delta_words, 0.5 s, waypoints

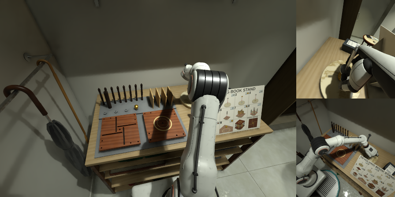R 386 638 793, -1 93 36, 100 0 3, 25, tips 24 34 155, 24 97 157, 9 64 89, -15 60 80, -31 59 72. Base. Camera 1568, 0 67 74, 100 0 0

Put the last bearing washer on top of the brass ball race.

R left 1 down 71 near 1 tipaway 0 close 15t500506498i501493497m500500500r500500500l501499501 B500500500
